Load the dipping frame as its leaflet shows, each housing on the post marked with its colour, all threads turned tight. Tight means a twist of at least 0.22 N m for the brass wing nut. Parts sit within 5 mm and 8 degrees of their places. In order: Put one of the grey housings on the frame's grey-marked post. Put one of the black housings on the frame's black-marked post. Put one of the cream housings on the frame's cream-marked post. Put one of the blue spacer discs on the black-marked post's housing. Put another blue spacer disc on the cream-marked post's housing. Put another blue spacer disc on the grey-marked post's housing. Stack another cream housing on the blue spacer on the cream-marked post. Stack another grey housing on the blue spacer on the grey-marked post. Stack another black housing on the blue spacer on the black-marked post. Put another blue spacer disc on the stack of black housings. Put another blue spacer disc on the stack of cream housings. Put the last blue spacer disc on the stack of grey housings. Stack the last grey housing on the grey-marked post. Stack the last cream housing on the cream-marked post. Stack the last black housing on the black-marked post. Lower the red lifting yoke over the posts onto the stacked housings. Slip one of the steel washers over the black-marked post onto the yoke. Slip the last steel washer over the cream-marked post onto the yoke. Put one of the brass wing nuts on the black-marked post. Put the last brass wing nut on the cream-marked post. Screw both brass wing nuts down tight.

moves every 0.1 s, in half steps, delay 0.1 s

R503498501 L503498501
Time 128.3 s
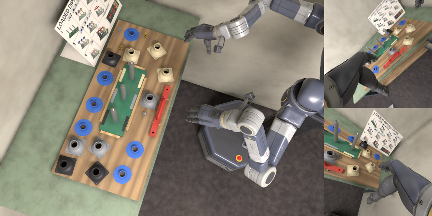C571 R564766418500600500412500547096t515488623i521606624m504606625r487607622l472604602e632739466 L565752328500600500588500453096t515512623i521394624m504394625r487393622l472396602e620761281

B502503501
B506509504
B512518507
B518528511
B523536514
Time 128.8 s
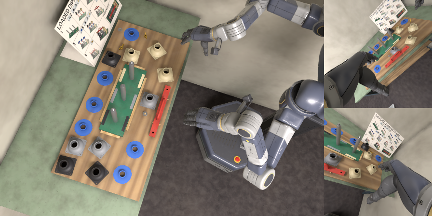C571 R559765413500600500411500546096t515488623i521606624m504606625r487607622l472604602e626738463 L561751324500600500589500454096t515512623i521394624m504394625r487393622l472396602e617761278

B527542517
B530548519
B532552520
L506498499 B533554521
R504498500 B534554522
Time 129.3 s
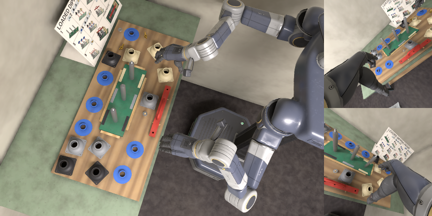C571 R529766387500600500408500539096t515488623i521606624m504606625r487607622l472604602e596738444 L537752298500600500592500461096t515512623i521394624m504394625r487393622l472396602e599761258

B533553521
B532551520
B529547518
B526541516
B522534514
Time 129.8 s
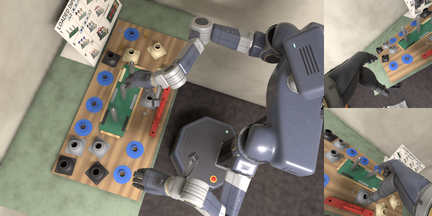C571 R500766357501600500405500532096t515488623i521606624m504606625r487607622l472604602e562738419 L515752269501600500595500468096t515512623i521394624m504394625r487393622l472396602e580761234

B517526511
B511517507
B505508503
hold
hold
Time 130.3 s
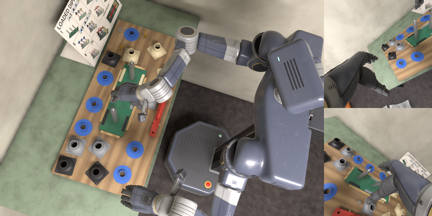C571 R490766346500600500404500529096t515488623i521606624m504606625r487607622l472604602e548739407 L508752258500600500596500471096t515512623i521394624m504394625r487393622l472396602e572760222

hold
hold
hold
hold
hold
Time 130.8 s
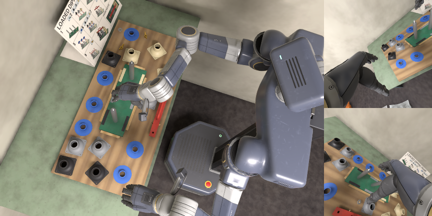C571 R490766346500600500404500529096t515488623i521606624m504606625r487607622l472604602e548739407 L508752258501600500596500471096t515512623i521394624m504394625r487393622l472396602e572761222

hold
hold
hold
Lm500503500
Li498500500m500520498r500513502l500503502
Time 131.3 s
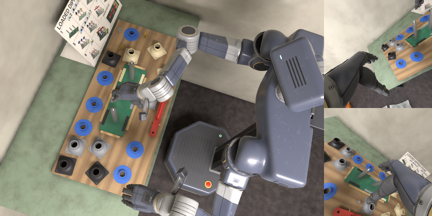C571 R491766346500600500404500529096t515488623i521606624m504606625r487607622l472604602e548739407 L509752258500600500596500471096t515512623i521394624m504394625r487393622l472396602e572761222

Li496500500m500547483r501546492l502524507
Li495500500m502556459r502561468l506556494
Lm502539454r502549450l507561465
Li498500500m502515467r501520456l504538454
Lr501504476l501509465
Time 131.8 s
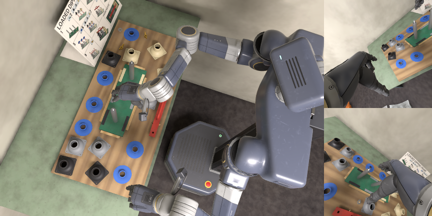C571 R491766346500600500404500529096t515488623i521606624m504606625r487607622l472604602e548739407 L509752258500600500596500471071t515512623i516396624m506456578r490460576l479462575e572761222

Ll500500488
Lr501501497l501500498
Rm500497500 Lr500500498l501500498
Ri498500500m500480498r500487501l500497502 Ll500499497
Ri496500500m501453483r500460494l502476507 Ll500499497
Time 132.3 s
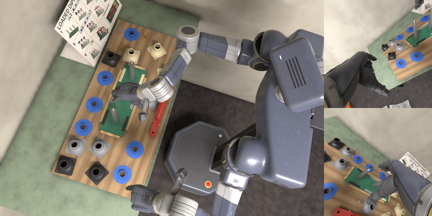C571 R491766346500600500404500529096t515488623i521606624m504604625r487606622l472604602e548739407 L508752258500600500596500471072t515512623i515394624m506456575r490460567l479462562e572761222

Ri495500500m502444459r502439468l506444494
Rm502461454r503449451l507439465
Ri498500500m501485467r502476453l504462454
Rr501496474l501491465
Rl500500488
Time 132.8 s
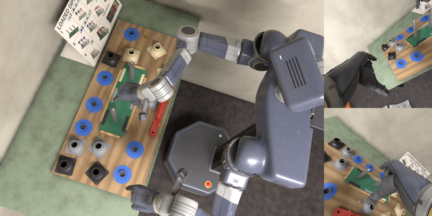C571 R491766346500600500404500529072t515488623i516605624m506544575r490540569l478538565e548739407 L508752258500600500596500471072t515512623i515394624m506456575r490460566l478461559e572761222

Rr500500498l501500498
Rr500500499l501500498 L503500501
Rl500501497 L504504500
Rl500501497 L506508499501498497500
L509514495502496495500
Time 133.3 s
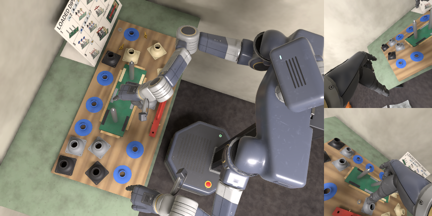C571 R491766346500600500404500529072t515488623i516605624m506544575r490540566l478539560e548739407 L509753258501600500596499471072t515512623i515394624m506456575r490460566l478461559e573761223

L511522492503494492500e518506500
L513528491504492491500e524506499
L517534489503492489500e527510499
L519540488504490486500e529514503
L523546488506488486500e534516505
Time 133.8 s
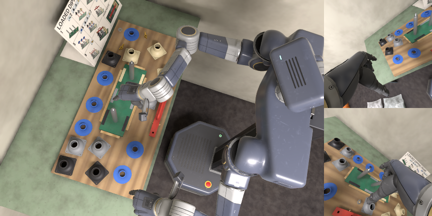C571 R491766346500600500404500529072t515488623i516605624m506544575r490540566l478539559e548738407 L512762255511599505597490479072t515512623i515394624m506456575r490460566l478461559e580764223

L527550490508488485500e540518506
L531554490507488483500e540518508
L535560493509486482500e545522512
L538564496510486481500e549522515
L543566500512486480500e551522519
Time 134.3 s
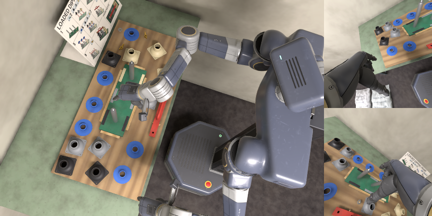C571 R491766346500600500404500529072t515488623i516605624m506544575r490540566l478539559e548739407 L520777253525596514596476488072t515512623i515394624m506456575r490460566l478461559e589769225

L546568505514484479500e551524523
L548570513516484478500e551524528
L550570521518484479500e551524532
L552568529518484479500e549526537
L549566537519484481500e547526541
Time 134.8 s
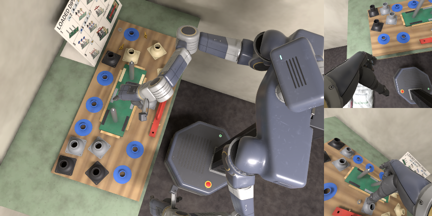C571 R491766346500600500404500529072t515488623i516605624m506544575r490540566l478539559e548738407 L534796257540585534591458497072t515512623i515394624m506456575r490460566l478461559e605776233

L548562547522486482500e545526546
L543556556523486483500e539528552
L539550565524486485500e534528557
L532544574527486486500
L524536580527486488500
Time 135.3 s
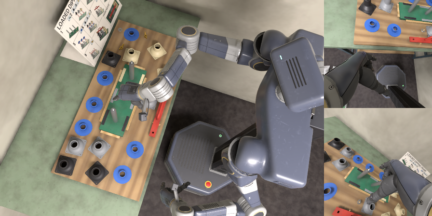C571 R491766346500600500404500529072t515488623i516605624m506544575r490540566l478539559e548739407 L546813275547565560582443498072t515512623i515394624m506456575r490460566l478461559e619785251

L514526587527488490500e516526564
L505516590526490493500e506528567
L494506591526490498500e500528568
L482496591525490500500e493528567
L474486588524492503500e482526564
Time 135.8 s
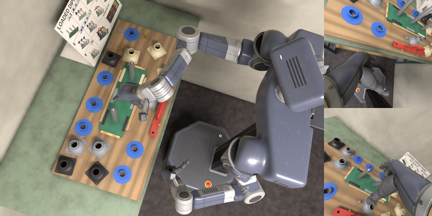C571 R491766346500600500404500529072t515488623i516605624m506544575r490540566l478539559e548739407 L546817299543546578579440492072t515512623i515394624m506456575r490460566l478461559e621791266

L465476584523494506500e475524560
L457468577523494508500e467522558
L450460569519494510500e462520552
L446452560515494512500e455518544
L444448552513494516500e452518537
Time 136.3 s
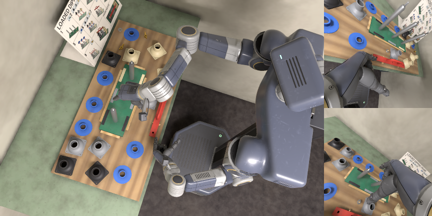C571 R491766346500600500404500529072t515488623i516605624m506544575r490540566l478539559e548738407 L533808321535531588584448485072t515512623i515394624m506456575r490460566l478461559e614798282

L442444544511496517500e447516528
L442442535507496517500e442512519
L443444525504496516500e442510510
L448446516500496518500
L451448510499496519500
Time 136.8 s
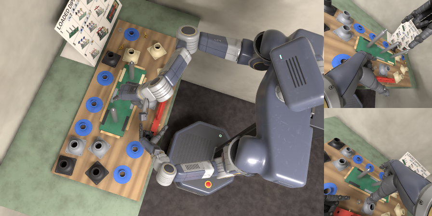C571 R491766346500600500404500529072t515488623i515605624m506544575r490540566l478539559e548738407 L515791331526531591592465485072t515512623i515394624m506456575r490460566l478461559e595802289

L457452505495496516500e447502485
L461460498491496516500e450500474
L463468490488496515500e453498466
L469474489488496511500e457496462
L474480484485496510500e463492456
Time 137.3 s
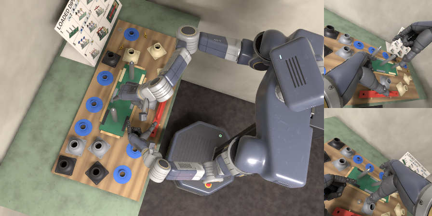C571 R491766346500600500404500529072t515488623i516605624m506544575r490540566l478539559e548739407 L503781330518542589597477491072t515512623i515394624m506456575r490460566l478461559e582802281

L478488480482496509500e470490452
L481496476481494508500e477488451
L484502474482494505500e482486449
L490510472481496503500e487484446
L492516468480496501500e493484447
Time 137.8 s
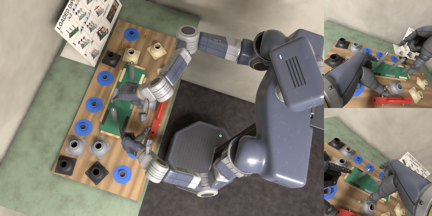C571 R491766346500600500404500529072t515488623i515605624m506544575r490540566l478539559e548738407 L497781323512557582598482498072t515512623i515394624m506456575r490460566l478461559e576799270

L496520466479494500500e498482449
L500524466481494499500e502482449
L504528464482494496500e506482452
L506530465482494496500e509480452
L508530464484496495500e511480456
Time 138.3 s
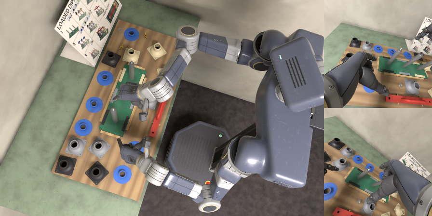C571 R491766346500600500404500529072t515488623i516605624m506544575r490540566l478539559e548739407 L496790312509571569598480508072t515512623i515394624m506456575r490460566l478461559e578793254

L511532465486496494500e513480461
L514532466486494494500e515480465
L515530467486494494500e515480467
L515528469487496493500e512482471
L516526474489496492500e512484476
